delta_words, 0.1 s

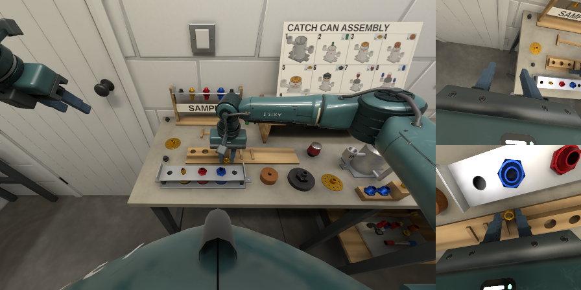R 31 442 364, 0 100 0, -100 0 1, 28. L -347 211 332, 4 87 49, 100 1 -10, 50. Base. Head 0 46. Camera 474, 0 72 70, 100 0 0

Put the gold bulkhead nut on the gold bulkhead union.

R down 7 tipaway 0 B500500500 E499500
